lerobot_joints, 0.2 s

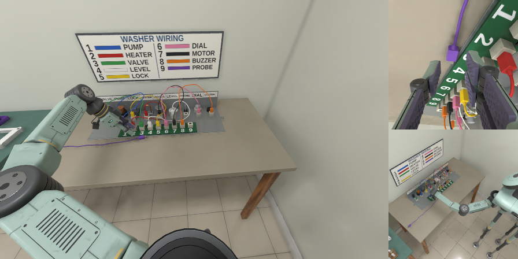R joints -68 94 88 65 61 84 -110, 796 263 72, 18 -43 -88, 92 39 0, 32. Torso joints 601. Base. Head -5 42. Camera 239 -7 554, 74 -6 -67, -9 -100 0
{"j1.pos": -67.8, "j2.pos": 94.1, "j3.pos": 87.6, "j4.pos": 65.2, "j5.pos": 61.0, "j6.pos": 84.0, "j7.pos": -109.8, "grip.pos": 27, "t1.pos": 601.0, "forward.pos": 0.0, "left.pos": 0.0, "turn_left.pos": 0.0, "pan.pos": -5.0, "tilt.pos": 41.9}

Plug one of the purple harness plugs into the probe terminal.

{"j1.pos": -69.4, "j2.pos": 93.7, "j3.pos": 87.6, "j4.pos": 69.0, "j5.pos": 62.2, "j6.pos": 81.0, "j7.pos": -110.6, "grip.pos": 24, "t1.pos": 600.9, "forward.pos": 0.0, "left.pos": -0.1, "turn_left.pos": 0.0, "pan.pos": -5.1, "tilt.pos": 41.9}
